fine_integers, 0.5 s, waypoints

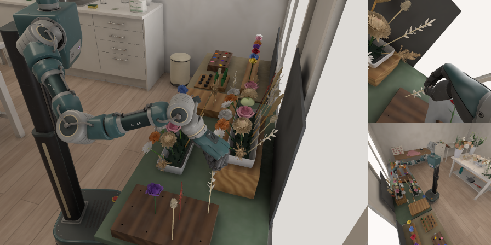R 656 -449 286, 1 0 -100, 96 -26 1, 0, tips 16 40 124, 23 52 125, 7 49 125, -10 41 58, -21 39 55. Base. Camera 560 -1067 893, 0 81 -59, 100 2 3
65571,-44863,28581,24942,19062,164,0,1561,3953,12435,2310,5221,12478,709,4915,12546,-967,4076,5815,-2070,3870,5506,0,0,0

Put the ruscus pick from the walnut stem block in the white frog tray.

63686,-42446,35361,26132,19594,1060,18,1487,4728,12190,2282,4927,12383,623,4438,12315,-981,4095,5758,-2007,3861,5535,-6,0,1
